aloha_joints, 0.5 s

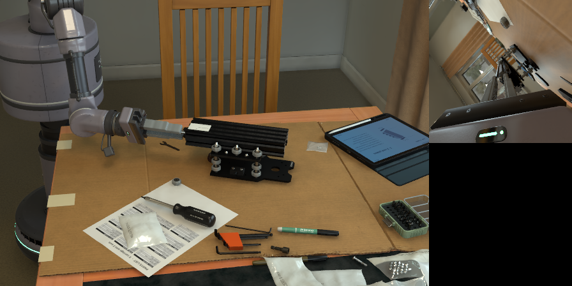R joints 77 80 80 96 94 109, 379 -574 102, 92 -39 0, 20 47 -86, 18. Torso joints 143. Camera 268 -1878 830, 14 85 -50, 99 -15 1
[1.346, 1.396, 1.402, 1.673, 1.640, 1.901, 0.16, 0.143]

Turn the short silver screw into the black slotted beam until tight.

[1.347, 1.406, 1.391, 1.667, 1.654, 0.945, 0.16, 0.143]
